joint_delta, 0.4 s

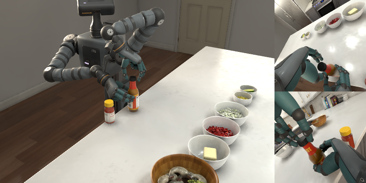R joints 71 -12 -86 103 -154 45 -56, 232 344 80, -44 79 -42, 88 48 0, 44, tips 15 17 124, 23 76 125, 6 76 125, -10 43 56, -22 42 51. L joints 13 143 7 125 123 -108 143, 229 349 171, 0 0 -100, 49 -87 0, 39, tips 15 -20 124, 24 -74 126, 6 -74 126, -10 -40 66, -21 -39 60. Torso joints 662. Camera 1147 967 684, -74 -48 -47, -54 84 0

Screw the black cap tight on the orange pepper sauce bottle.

R499501500500500499500485t503535489i498482496m499482495r500500500l500500500 L499500501500500501499480t500489501i500513500m500512500r500500499l500500500
